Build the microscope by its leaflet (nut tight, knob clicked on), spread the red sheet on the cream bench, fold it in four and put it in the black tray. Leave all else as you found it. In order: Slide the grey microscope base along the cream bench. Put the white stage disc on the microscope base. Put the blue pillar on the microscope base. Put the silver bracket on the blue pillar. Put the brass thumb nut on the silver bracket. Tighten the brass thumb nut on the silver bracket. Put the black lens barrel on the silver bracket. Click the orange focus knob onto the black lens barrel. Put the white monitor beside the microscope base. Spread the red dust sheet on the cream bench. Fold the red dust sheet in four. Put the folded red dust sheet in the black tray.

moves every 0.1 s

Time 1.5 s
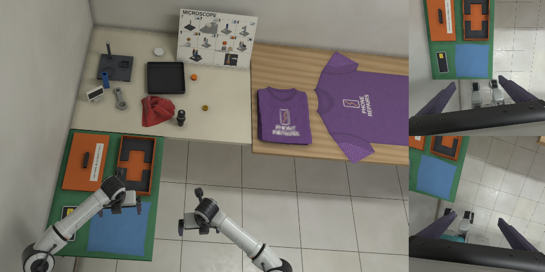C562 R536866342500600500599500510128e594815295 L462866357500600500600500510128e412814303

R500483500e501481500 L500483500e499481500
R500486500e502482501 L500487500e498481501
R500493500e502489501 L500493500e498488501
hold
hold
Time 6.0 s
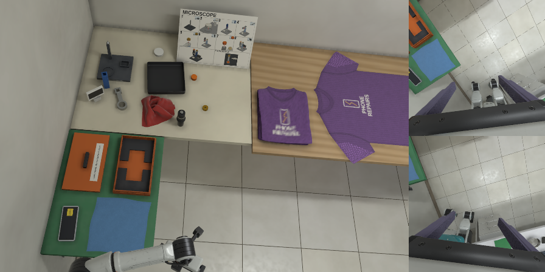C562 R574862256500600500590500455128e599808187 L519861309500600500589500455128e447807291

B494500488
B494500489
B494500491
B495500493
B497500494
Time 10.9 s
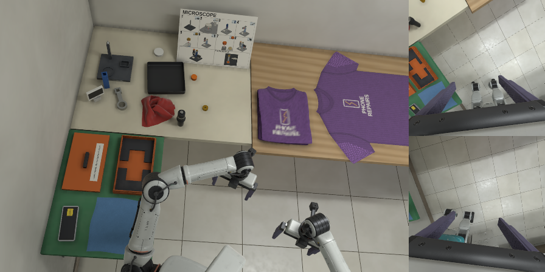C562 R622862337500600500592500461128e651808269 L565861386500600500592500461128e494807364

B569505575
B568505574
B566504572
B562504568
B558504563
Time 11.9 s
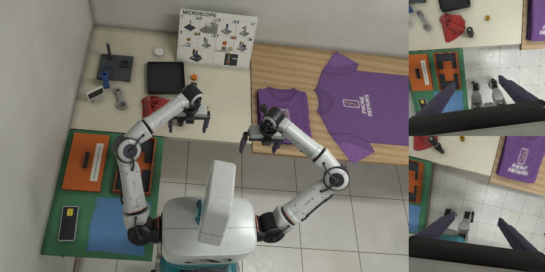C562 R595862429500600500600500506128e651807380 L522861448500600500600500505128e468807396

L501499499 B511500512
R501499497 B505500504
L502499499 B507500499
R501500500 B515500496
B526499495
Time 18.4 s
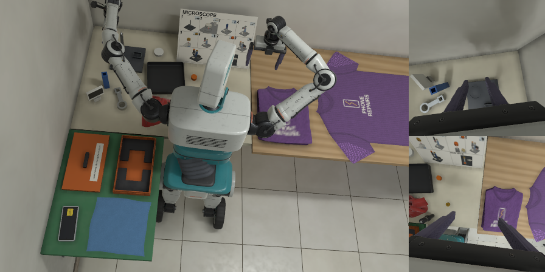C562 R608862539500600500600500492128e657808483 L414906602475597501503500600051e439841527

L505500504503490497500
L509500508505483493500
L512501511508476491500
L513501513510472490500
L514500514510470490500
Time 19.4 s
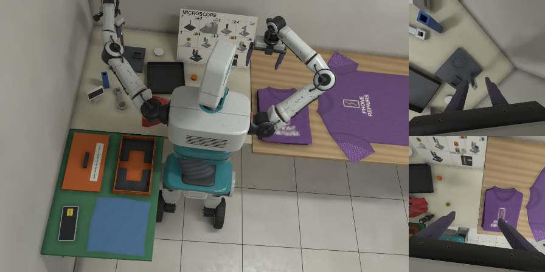C562 R608862539500600500600500492128e657808483 L427906615500598520420488558051e438843527

L512499515510470489500
L512499515510471490500
L510499513509473491500
L507499510507480492500
L505499506505488495500
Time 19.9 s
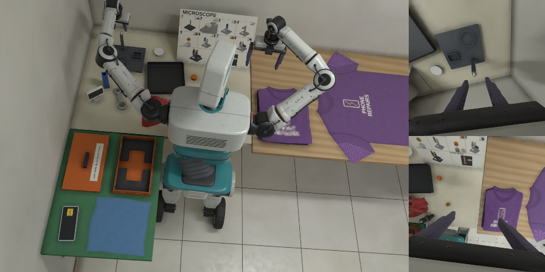C562 R608862539500600500600500492128e657808483 L432905622502593537401498511051e432843522

L502500503502494498500
hold
hold
hold
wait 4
L500500499
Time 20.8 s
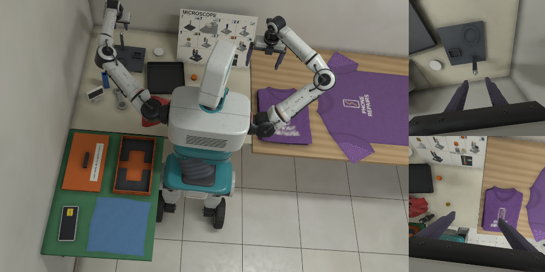C562 R608862539500600500600500492128e657808483 L433905623502592539400500506051e432843522

hold
hold
hold
L500505500
L500511500
L500521500
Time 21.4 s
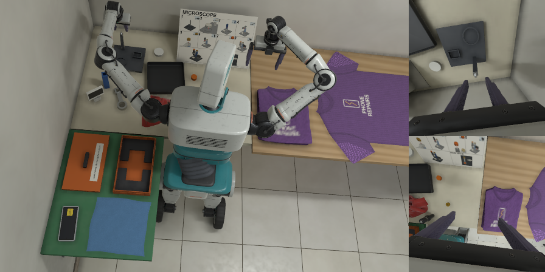C562 R608862539500600500600500492128e657808483 L433909623502592539400500506051e432844521

L500528500
L500533500
L500534500
L500534500
L500534500
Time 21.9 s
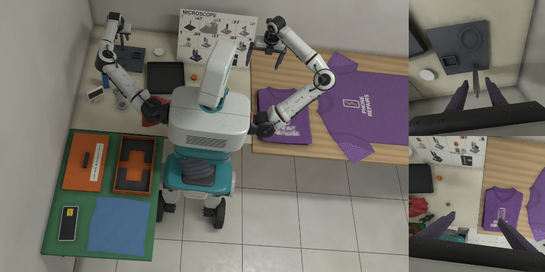C562 R608862539500600500600500492128e657808483 L433927623502592538400500506051e431851522

L500533500
L500530500
L500522500
L500514500
L501507500
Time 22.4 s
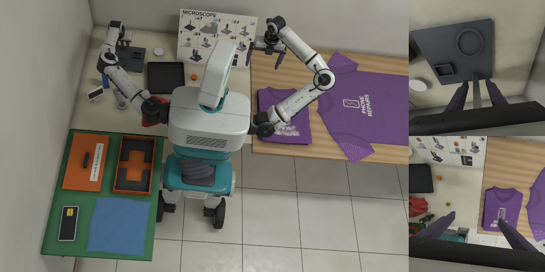C562 R608862539500600500600500492128e657808483 L433939623502592539400500506051e432857524

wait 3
L500500500500500500460
L500500500500500500460
L500500500500500500460
hold
hold
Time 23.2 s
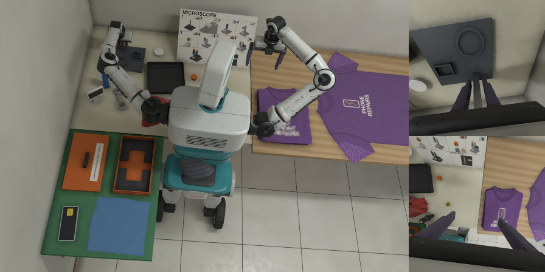C562 R608862539500600500600500492128e657808483 L433940623502592539400500506021e432857524

L500500500500500500468
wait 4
L500499500
L500498500
L499497497500499500500
L499497491500498500500
L498497483500496500500
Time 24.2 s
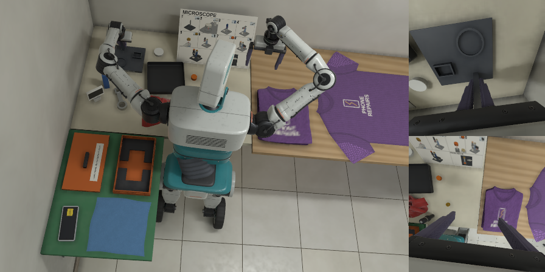C562 R608862539500600500600500492128e657808483 L433940622502592539400500504016e431857523

L499497478500495500500e485487483
L499497477500495500500e485490483
L500497477500496500500e485493482
L499497477500496500500e485496481
L499497476500496500500e485499480
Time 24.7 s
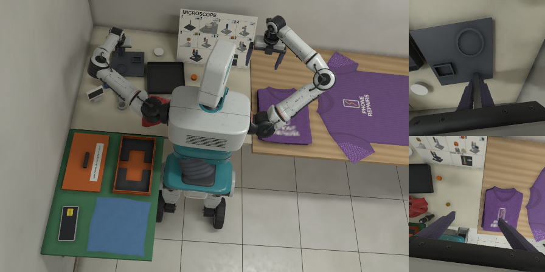C562 R608862539500600500600500492128e657808483 L432940611497592539400500494016e423853514

L499497477500495500500e486503481
L499498478500496500500e488501482
L499499481499497500500e491501486
L500499486499498500500e494501490
L500500491499499500500
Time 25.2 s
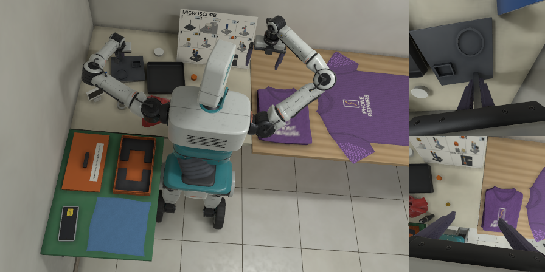C562 R608862539500600500600500492128e657808483 L431940602494592539401500485016e418854506

hold
hold
hold
L500500495500500500540
L500500495500500500540
L500500495500500500540
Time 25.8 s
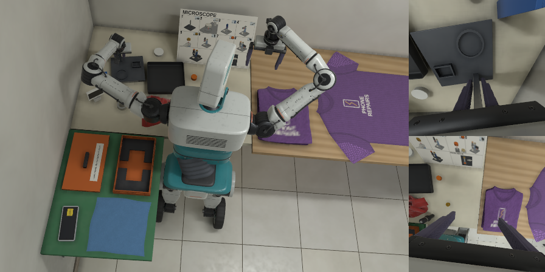C562 R608862539500600500600500492128e657808483 L431940601494592538401500485037e418854506

L500499498500500500540
L500500501500500500532
hold
hold
hold
L500496500
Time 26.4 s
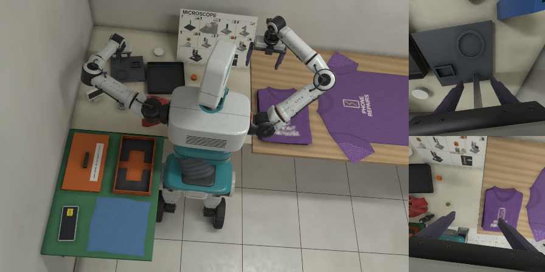C562 R608862539500600500600500492128e657808483 L431940601494592539401500485080e418854506

L500488500
L500475500
L500462499
L500452500
L500447500
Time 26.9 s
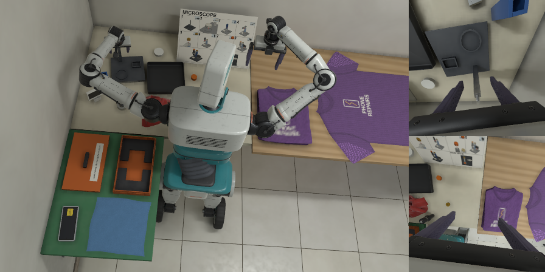C562 R608862539500600500600500492128e657808483 L431924600494592539401500485080e416851502

L500446500e501485498
L501446501e503483500
L510457504498500500500e508483509
L526477510496501499500e516484522
L537499515495501499500
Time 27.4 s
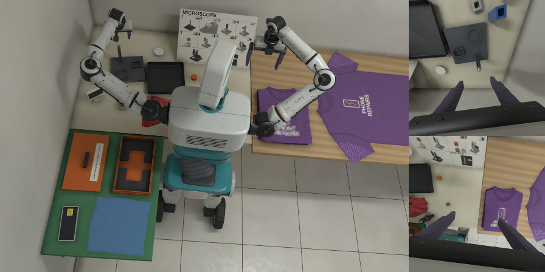C562 R608862539500600500600500492128e657808483 L436900602495593536401501485080e420842506

L541518517494501500500
L540530516494501500500
L539536515494501499500
L537538514494501499500
L537538514494502499500
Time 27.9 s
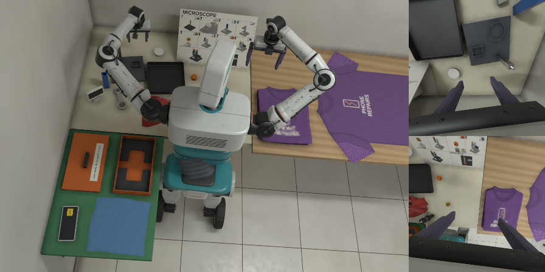C562 R608862539500600500600500492128e657808483 L458915611496597525401500487080e434843524

L536537514495502499500
L536537515495501499500
L536537514495501499500
L535536513496501500500
L528529511497501500500
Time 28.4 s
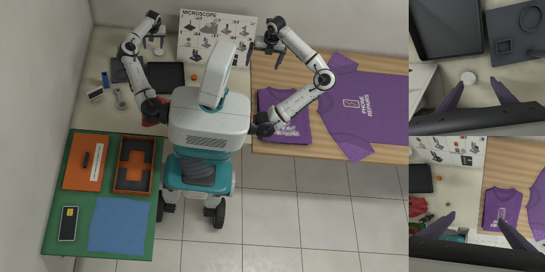C562 R608862539500600500600500492128e657808483 L477936618498599514401500489080e455854539

L520520508498501499500
L511511505499500500500
L504504502500500500500
hold
hold
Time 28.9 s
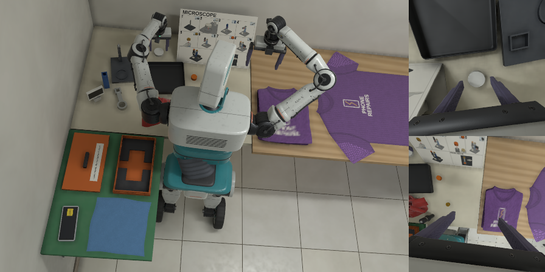C562 R608862539500600500600500492128e657808483 L483941621499599512400500490080e464859542

hold
hold
hold
L499499501
hold
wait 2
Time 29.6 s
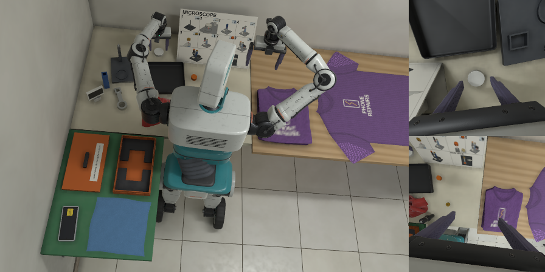C562 R608862539500600500600500492128e657808483 L483941621499599512400500490080e464859542

L500507500
L501514499
L501517499
L500515499
L500508500
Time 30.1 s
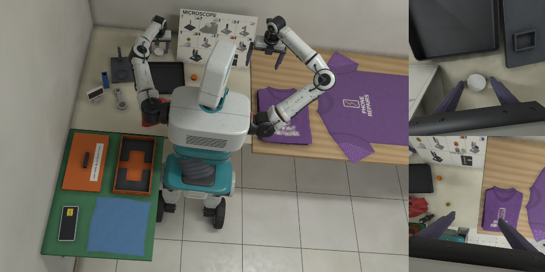C562 R608862539500600500600500492128e657808483 L483947621499599512400500490080e465863542

hold
hold
L500500500500500500460
L500500500500500500460
L500500500500500500460
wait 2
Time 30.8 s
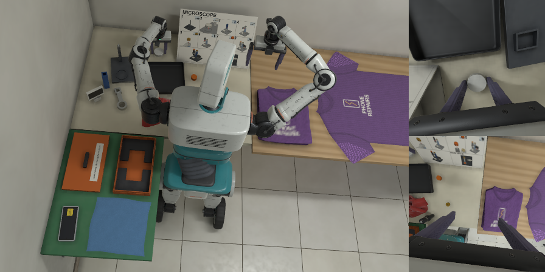C562 R608862539500600500600500492128e657808483 L483948621499599512400500490055e465863542

L499500500500500500460
L499500500500500500490
L500500500500500500490
L500499500500500500490
L500493500
L500484500
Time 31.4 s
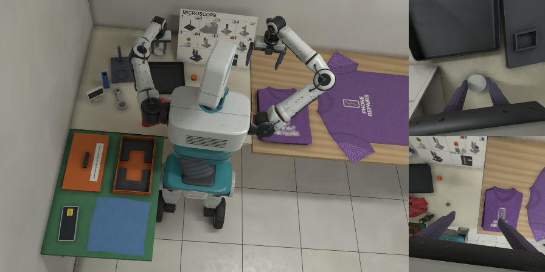C562 R608862539500600500600500492128e657808483 L483947621499599512400500490054e465862542

L497471497
L492463492
L480471481e467474488
L469486471
L463496466
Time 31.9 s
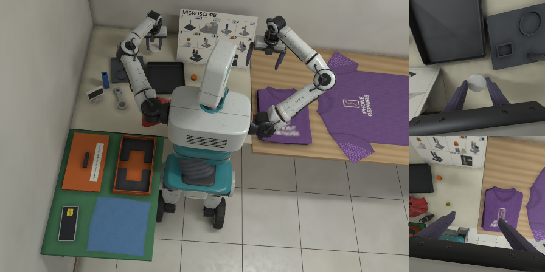C562 R608862539500600500600500492128e657808483 L475933613499599513400500490054e450851536

L462499464
L463500464
L463500464
L462501465
L462501465
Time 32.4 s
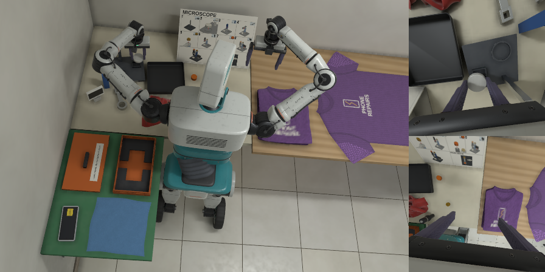C562 R608862539500600500600500492128e657808483 L455933594499599513400500490054e427849518

L462500465
L463501466
L468506470
L474511476
L485516486
